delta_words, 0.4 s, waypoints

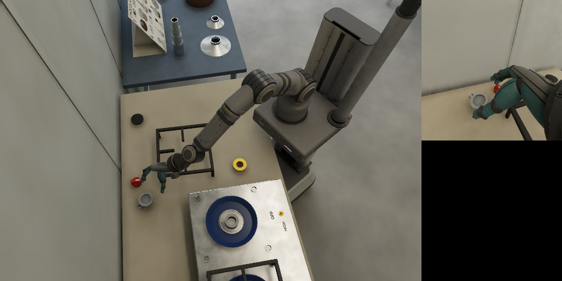R -234 1045 406, -34 76 -56, -86 0 51, 75, tips 13 -4 104, 18 83 106, 3 83 105. Base. Camera 1181, -2 87 49, 100 2 0

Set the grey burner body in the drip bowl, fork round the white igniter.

R left 1 down 62 near 2 close 1t500500500m500500500 B500500500
